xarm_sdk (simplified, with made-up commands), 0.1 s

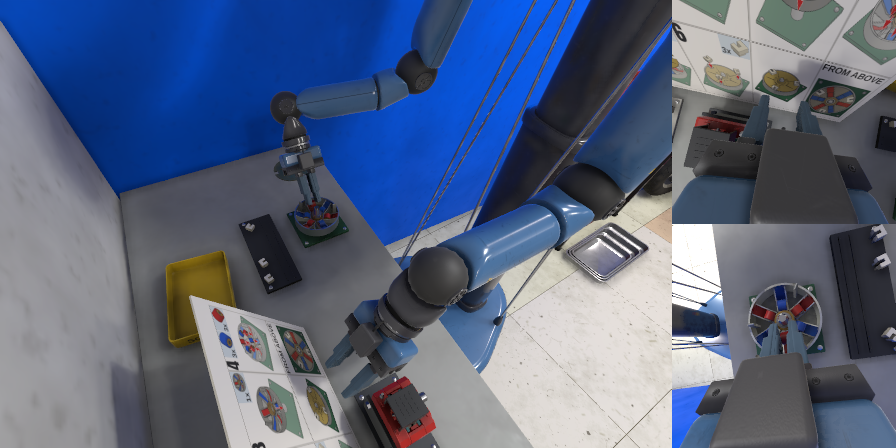R 465 -167 71, -1 60 -80, 100 2 0, 13. L 591 261 125, 61 6 -79, 9 -100 -1, 40. Base. Camera 681 405 681, -29 -58 -76, -90 43 1
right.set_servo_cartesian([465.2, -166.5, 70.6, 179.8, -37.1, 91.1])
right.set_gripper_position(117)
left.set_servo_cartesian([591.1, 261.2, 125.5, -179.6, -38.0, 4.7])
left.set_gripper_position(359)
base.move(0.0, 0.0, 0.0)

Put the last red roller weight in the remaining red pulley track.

right.set_servo_cartesian([465.5, -166.6, 62.8, 179.9, -37.1, 91.6])
right.set_gripper_position(63)
left.set_servo_cartesian([591.2, 261.1, 125.5, -179.6, -38.0, 4.7])
